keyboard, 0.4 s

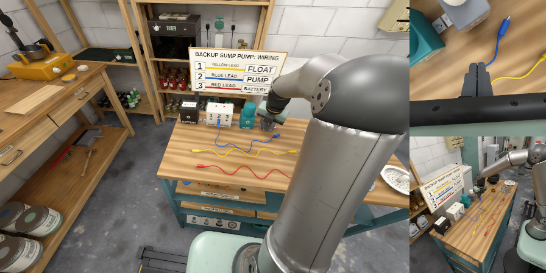R 282 495 511, 10 98 17, 81 2 -58, 0. Base. Camera 581, 0 74 67, 100 0 0

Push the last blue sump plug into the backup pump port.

> d47 f10 w8 k1 e18 j3 z28
